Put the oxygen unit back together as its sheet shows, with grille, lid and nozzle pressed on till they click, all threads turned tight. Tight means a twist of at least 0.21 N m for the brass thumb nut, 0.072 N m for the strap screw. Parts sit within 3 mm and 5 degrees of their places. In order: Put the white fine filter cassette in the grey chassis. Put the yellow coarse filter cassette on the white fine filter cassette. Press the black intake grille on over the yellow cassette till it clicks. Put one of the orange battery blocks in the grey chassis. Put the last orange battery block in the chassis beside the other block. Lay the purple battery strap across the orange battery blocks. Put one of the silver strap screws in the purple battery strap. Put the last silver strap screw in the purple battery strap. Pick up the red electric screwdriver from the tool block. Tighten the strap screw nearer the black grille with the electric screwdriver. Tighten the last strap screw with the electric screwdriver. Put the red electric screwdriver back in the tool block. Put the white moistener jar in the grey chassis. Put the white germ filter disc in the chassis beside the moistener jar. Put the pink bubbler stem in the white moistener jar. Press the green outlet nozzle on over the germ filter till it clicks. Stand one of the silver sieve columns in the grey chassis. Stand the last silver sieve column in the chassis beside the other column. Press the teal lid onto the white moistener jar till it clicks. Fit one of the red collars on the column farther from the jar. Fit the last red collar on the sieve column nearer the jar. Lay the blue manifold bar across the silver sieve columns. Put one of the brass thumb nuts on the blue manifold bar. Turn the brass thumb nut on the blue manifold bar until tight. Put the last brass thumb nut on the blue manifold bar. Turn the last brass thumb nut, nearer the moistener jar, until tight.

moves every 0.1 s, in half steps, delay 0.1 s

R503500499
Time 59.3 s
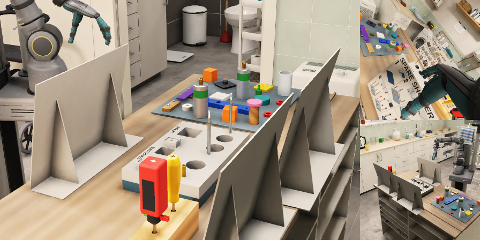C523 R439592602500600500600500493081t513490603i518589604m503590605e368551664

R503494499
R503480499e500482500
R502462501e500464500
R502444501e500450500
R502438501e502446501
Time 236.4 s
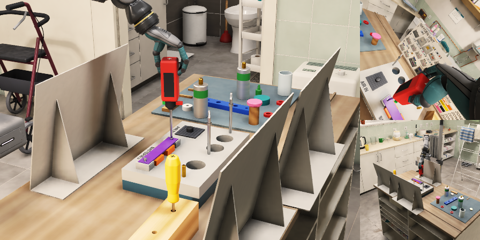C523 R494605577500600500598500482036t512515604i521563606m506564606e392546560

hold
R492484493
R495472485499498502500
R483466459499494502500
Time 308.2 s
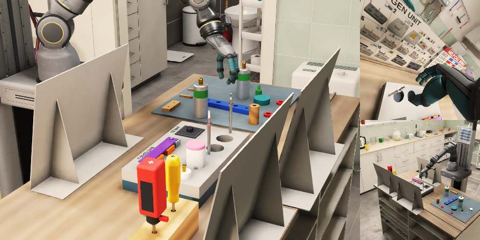C523 R531616598501600500549500413034t513516604i520562605m505563605e448547652

R507498516500498500500
hold
hold
R499500497
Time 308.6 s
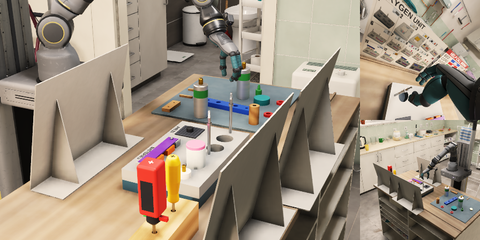C523 R533616601500600500550500413034t513516604i520562605m505563605e448548654

hold
hold
hold
R500500496
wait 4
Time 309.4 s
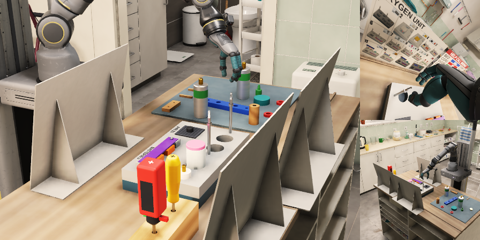C523 R533616601500600500550500413034t513516604i520562605m505563605e448548654

B499507500
B497519500
B495532500
B493543500
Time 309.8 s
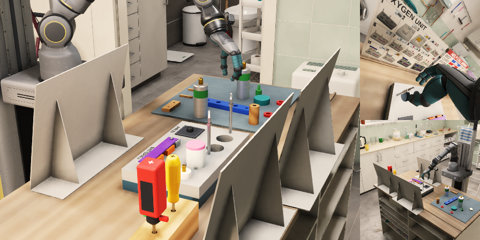C523 R534617605501600501550500413034t513516604i520562605m505563605e449548657

B491551500
B490557500
B490561500
B490562501
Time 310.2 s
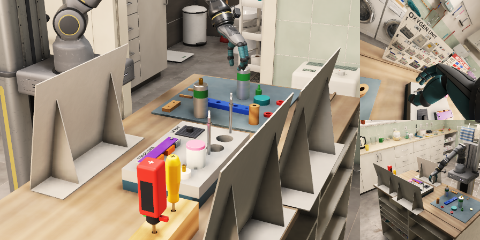C523 R540616628500600501550500413034t513516604i520562605m505563605e455548678

B491558501
B492552500
B493543500
B495532500
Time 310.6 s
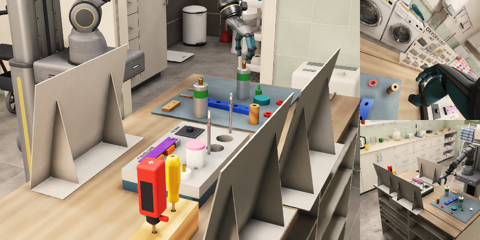C523 R547617652500600500550500414034t513516604i520562605m505563605e462548702

B497520500
hold
hold
hold
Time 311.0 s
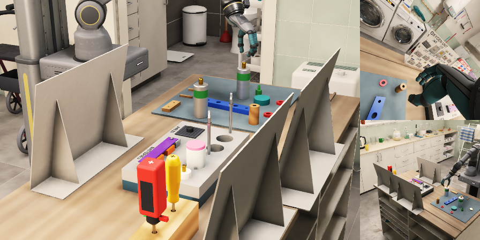C523 R549616659500600500550500414034t513516604i520562605m505563605e465548712

hold
hold
hold
hold
R509496514500506500500
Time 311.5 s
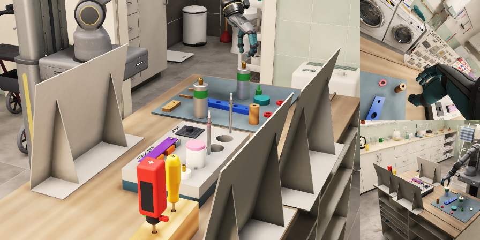C523 R549616659500600500550500414034t513516604i520562605m505563605e465548712

R521498534500514500500
R538512564500520500500
R546530586500522500500
R550546603500518500500
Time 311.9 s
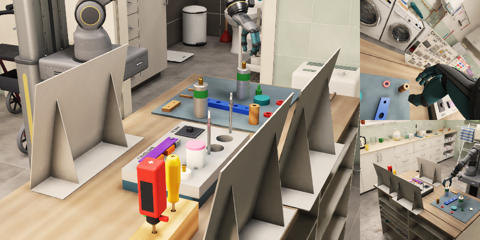C523 R553617665500600501544500410034t513516604i520562605m505563605e467550714

R548556609
R544560613500504500500
R540564614500496500500
R533568614500486500500
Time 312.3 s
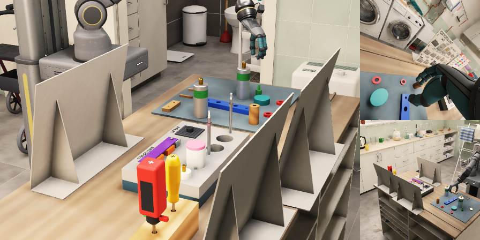C523 R561626683500600500538500407034t513516604i520562605m505563605e473558722

R529574610500480500500
R521584600500474500500
R516594587500472500500
R508594563500476500500
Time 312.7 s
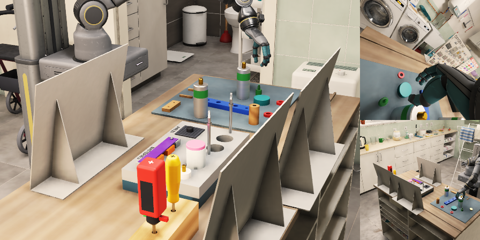C523 R565639701500600500548500412034t513516604i520562605m505563605e476566728

R504588540500482500500
R501570520
R499550508
R499530502
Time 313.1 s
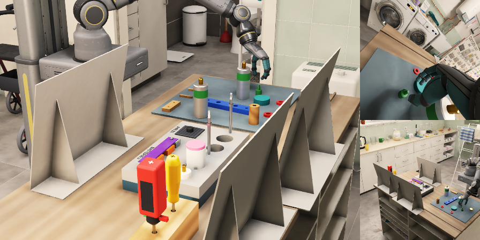C523 R566652708499600499556500417034t513516604i520562605m505563605e478572732

R498518499
R499510497
hold
hold
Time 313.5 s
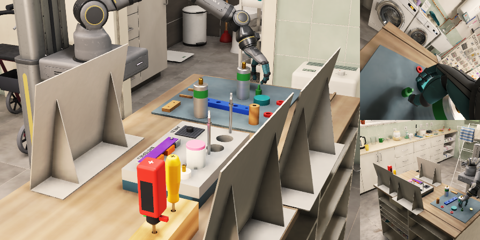C523 R566656708500600500556500417034t513516604i520562605m505563605e479574733

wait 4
R500496500
hold
hold
hold
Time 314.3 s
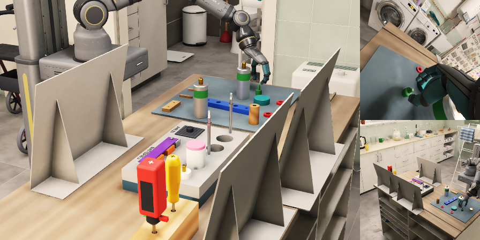C523 R566656708500600500556500417034t513516604i520562605m505563605e479574733

hold
R500512496503500499500
R498526495
R498536495
R500540496
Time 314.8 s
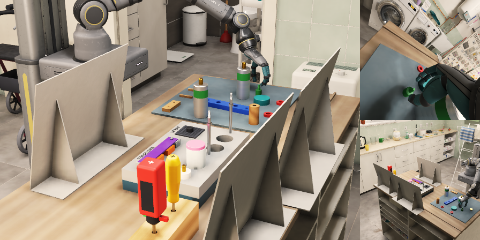C523 R566658708500600500556500417034t513516604i520562605m505563605e479575732

R499540497
R499536497
R501524498
R501514498
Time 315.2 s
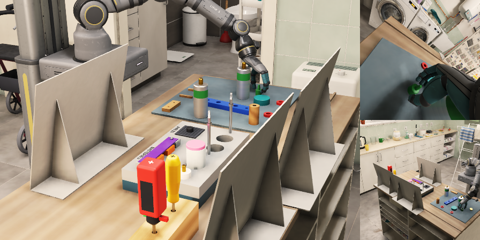C523 R566665708500600501556500417034t513516604i520562605m505563605e480579733

hold
Rt500503500i500498500m500498500
Rt500505500i500496500m500496500
R498498499i500496500m500496500
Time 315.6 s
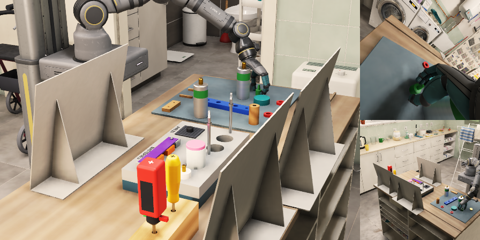C523 R566666708500600501556500417032t513517604i520561605m505562605e481580732

Rt500504500i500496500m500496500
Rt500504500i500496500m500496500
Ri500496500m500496500
Rt500504500i500496500m500495500
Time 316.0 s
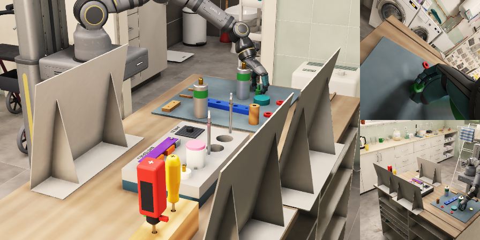C523 R566666708500600501556500417022t513522604i520556605m505557605e481580733

Ri500496500m500496500
Rt500501500i500496500m500498500
Ri500499500
Rt500508498i500498499m500497499
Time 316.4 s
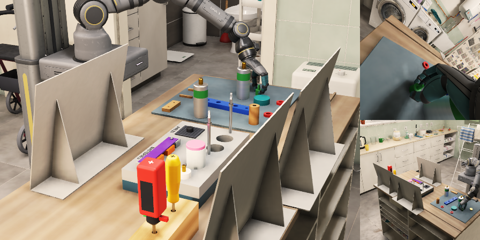C523 R566666708500600501556500417018t513523605i520553605m505554605e481580733

Rt501516495i499494498m500493497
Rt502521493i499491497m499490496
Rt502519493
Ri498490497
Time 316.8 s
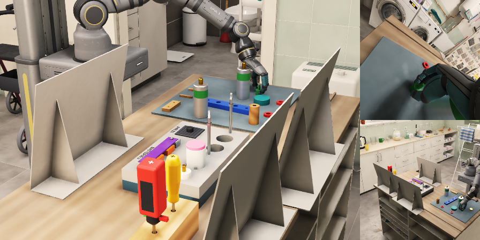C523 R566666708500600501556500417014t513526604i520553605m505553605e481580733

Rm500490496
hold
hold
R499472497
